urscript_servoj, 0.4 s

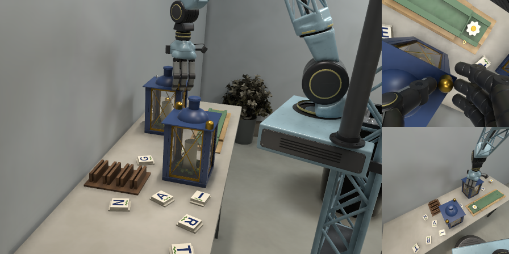R joints -13 21 -21 118 11 43 -149, 610 -50 235, 0 0 -100, -69 72 0, 27, tips 0 -27 176, 30 23 178, 0 24 178, -30 24 178. Torso joints 580. Camera -131 1209 651, 44 -81 -38, -87 -50 7
servoj([-0.2254, 0.3697, -0.3743, 2.0578, 0.1951, 0.7476, -2.6088])
rq_move(209)
set_thumb([0.000, -0.027, 0.176])
set_index([0.030, 0.023, 0.178])
set_middle([0.000, 0.024, 0.178])
set_ring([-0.030, 0.024, 0.178])
set_torso([0.580])

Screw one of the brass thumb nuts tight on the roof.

rq_move(244)
set_thumb([0.000, -0.012, 0.171])
set_index([0.030, 0.017, 0.177])
set_middle([0.000, 0.016, 0.176])
set_ring([-0.030, 0.016, 0.176])
